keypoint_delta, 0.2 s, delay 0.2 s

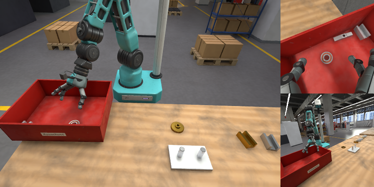R -287 439 466, -32 76 -56, -91 -7 42, 87, tips 0 -51 122, 19 83 111, 0 50 123, -19 84 110. Camera 583, 2 64 77, 100 -3 0

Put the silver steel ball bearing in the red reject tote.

R511460518504501498496500502t500498500i500503497m500502500r500501499
